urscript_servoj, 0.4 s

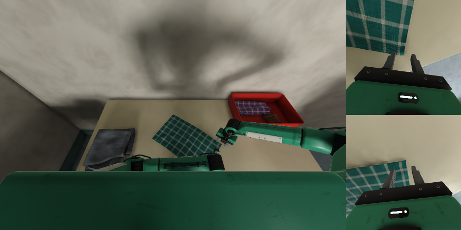R joints 54 58 -98 104 -121 61 94, 440 -337 49, -2 -3 -100, -62 -79 3, 46. L joints 24 -7 -86 87 25 -95 50, 250 -197 49, -2 -2 -100, -62 -78 3, 43. Torso joints 837. Base. Head 0 54. Camera 127 -3 817, 58 0 -82, 0 -100 0
servoj([0.9426, 1.0115, -1.7131, 1.8087, -2.1194, 1.0602, 1.6450]) # right
rq_move(149) # right
servoj([0.4166, -0.1287, -1.4948, 1.5253, 0.4308, -1.6532, 0.8685]) # left
rq_move(154) # left
set_torso([0.837])
set_base([0.000, 0.000, 0.0000])
set_head([0.0007, 0.9508])

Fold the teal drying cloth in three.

servoj([0.9183, 0.9866, -1.7152, 1.7721, -2.1344, 1.0379, 1.6469]) # right
servoj([0.4082, -0.1141, -1.4995, 1.5037, 0.4231, -1.6186, 0.8570]) # left
set_head([-0.0017, 0.9516])
